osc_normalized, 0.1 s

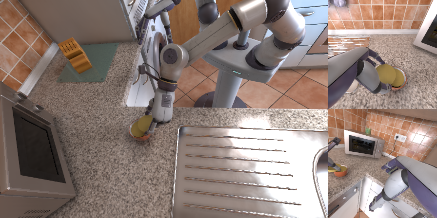R 467 -166 201, 42 14 -90, 74 -62 25, 106, tips 16 -12 136, 28 115 137, 5 116 138, -18 116 134. L 723 13 83, 39 -39 -83, -64 -77 6, 35, tips 16 -11 137, 26 -93 138, 6 -32 78, -11 -28 71. Camera 826 295 601, -30 -45 -84, -67 73 -15

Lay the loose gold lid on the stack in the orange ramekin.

[0.000, 0.000, 0.000, 0.000, 0.000, 0.000, -1.00, 0.000, 0.000, 0.000, 0.000, 0.000, 0.000, 0.000, 0.000, 0.000, 0.000, 0.000, 0.000, 0.029, -0.034, -0.008, 0.000, 0.000, 0.000, 0.64, 0.000, 0.000, 0.000, 0.000, 0.000, 0.000, 0.000, 0.000, 0.000, 0.000, 0.000, 0.000]
